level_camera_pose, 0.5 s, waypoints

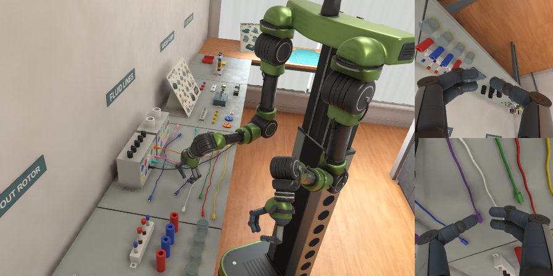R -30 983 1196, -7 99 -7, 81 2 -59, 17, tips 0 -18 130, 12 16 131, -12 17 130. L 213 807 724, -46 88 -12, 51 15 -84, 17, tips 0 18 129, 12 -16 130, -12 -16 130. Base. Camera 1895, 4 53 85, 100 -7 0
R493746549493599493581502441017t500500500i500500500m500500500 L553702431454588488551515416017t500500500i500500500m500500500 B500500500

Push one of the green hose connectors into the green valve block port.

R510750539496599488598502482017t500499500i500501500 L553702431454588488551515416018
